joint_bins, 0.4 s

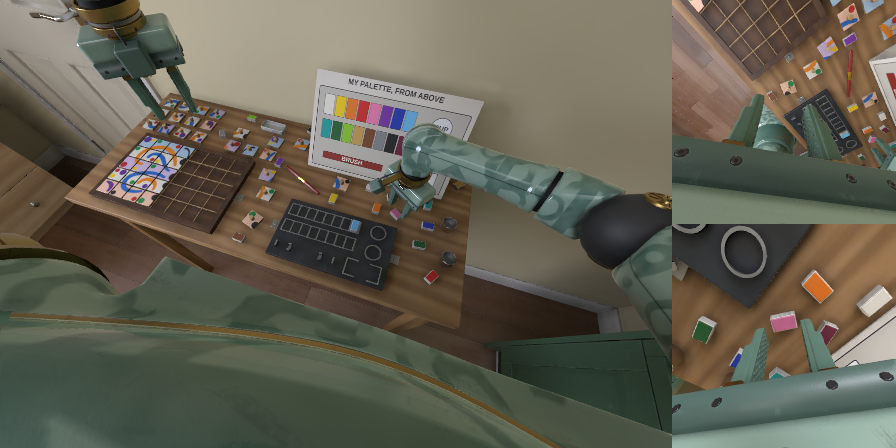R joints 73 10 -93 73 97 -92 -50, 486 -28 43, 1 0 -100, 60 80 0, 37. L joints 118 79 -104 112 -123 118 -147, 392 410 297, -1 0 -100, 65 -76 0, 44. Torso joints 367. Base. Camera 117 20 584, 44 15 -88, 31 -95 0

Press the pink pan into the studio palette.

125 127 128 125 125 131 125 86 128 128 128 128 128 128 128 101 128 128 128 128
